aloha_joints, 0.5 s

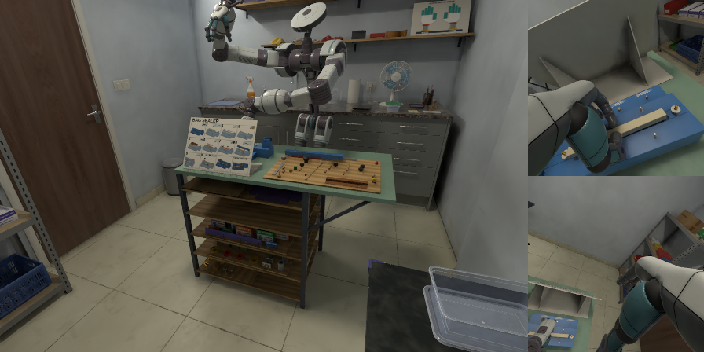R joints 114 47 -57 104 -104 106 -131, 649 -221 1495, 0 0 -100, 100 0 0, 119, tips 21 -14 152, 30 130 154, 6 130 155. L joints 84 18 -98 100 34 -83 114, 662 -120 894, 2 -18 -98, -94 -35 4, 2, tips 26 -41 134, 28 -71 136, 9 -55 79. Torso joints 543. Base. Camera 1834 1043 1395, -70 -58 -41, -63 78 -4
[1.469, 0.315, -1.709, 1.738, 0.591, -1.443, 1.992, 0.02, 0.026, -0.041, 0.134, 0.028, -0.071, 0.136, 0.009, -0.055, 0.079, 1.982, 0.826, -0.992, 1.815, -1.819, 1.859, -2.279, 1.00, 0.021, -0.014, 0.152, 0.030, 0.130, 0.154, 0.006, 0.130, 0.155, 0.543, 0.000, 0.000, 0.000]

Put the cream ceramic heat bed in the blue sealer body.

[1.455, 0.324, -1.703, 1.738, 0.569, -1.410, 1.999, 0.00, 0.027, -0.050, 0.130, 0.029, -0.062, 0.132, 0.009, -0.056, 0.079, 1.982, 0.826, -0.992, 1.813, -1.820, 1.858, -2.280, 1.00, 0.021, -0.014, 0.152, 0.030, 0.130, 0.154, 0.006, 0.130, 0.155, 0.543, 0.000, 0.000, 0.000]
